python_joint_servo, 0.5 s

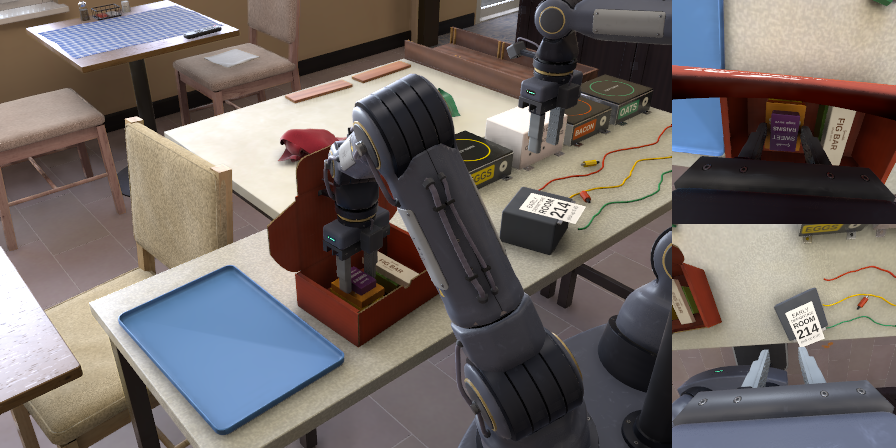R joints -10 3 2 97 -20 85 14, 379 -236 233, -1 0 -100, 1 -100 0, 40. L joints -18 31 -4 100 -21 57 32, 459 130 63, 0 0 -100, 8 -100 0, 48. Torso joints 379. Base. Camera -290 736 776, 68 -51 -53, -62 -79 -3
right.servo_j([-0.168, 0.053, 0.041, 1.692, -0.343, 1.481, 0.242])
right.gripper.move(0.040)
left.servo_j([-0.312, 0.539, -0.065, 1.737, -0.366, 0.986, 0.561])
left.gripper.move(0.048)
torso.move(0.379)
base.move(0.000, 0.000, 0.000)

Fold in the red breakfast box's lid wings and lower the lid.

right.servo_j([-0.193, 0.207, 0.099, 1.569, -0.348, 1.468, -0.087])
left.servo_j([-0.245, 0.386, -0.009, 1.681, -0.355, 1.175, 0.229])
